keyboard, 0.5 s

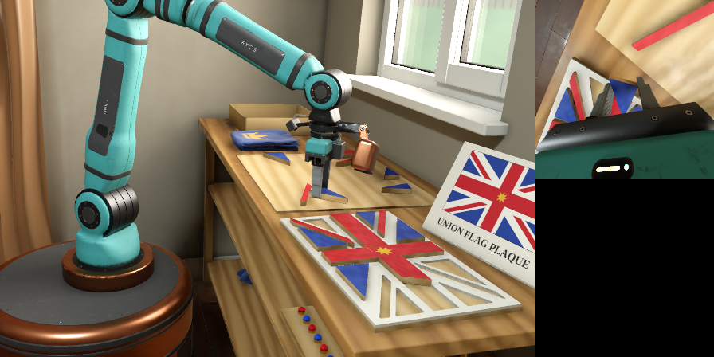R 138 383 1168, 0 100 1, 40 -1 92, 41. Camera 1202, 2 30 95, 100 -5 0

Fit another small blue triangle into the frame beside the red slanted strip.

> a9 f15 s40 e12 x10
